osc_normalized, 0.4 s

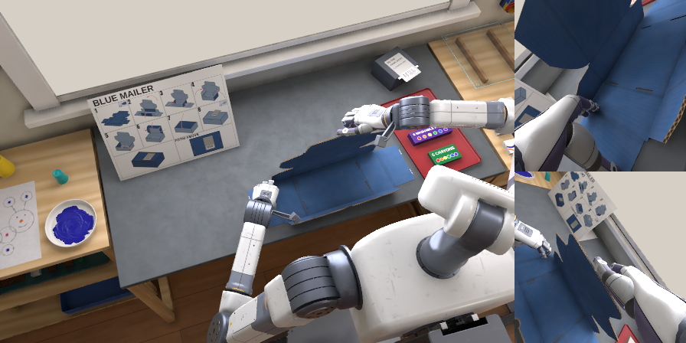R 471 -73 267, -5 -4 -100, 84 54 -7, 0, tips 64 96 79, 23 82 105, 5 84 111, -13 78 106, -32 69 91. L 435 201 15, 3 -1 -100, -89 45 -3, 96, tips 16 12 122, 21 -104 125, 4 -108 125, -13 -107 122, -28 -104 102. Base. Camera -97 369 1349, 44 -11 -89, -24 -97 0

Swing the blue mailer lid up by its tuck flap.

[-0.491, -0.050, -0.144, -0.120, 0.185, 0.003, 1.00, 0.000, 0.000, 0.000, 0.000, -0.011, 0.001, 0.000, 0.000, 0.000, 0.000, 0.000, 0.000, 0.000, 0.000, 0.000, 0.000, 0.000, 0.000, 0.000, 0.000, 0.000, -0.81, 0.006, -0.020, 0.004, 0.000, 0.000, 0.000, 0.000, 0.000, 0.000, 0.000, 0.000, 0.000, 0.000, 0.000, 0.000, 0.000, 0.000, 0.000]
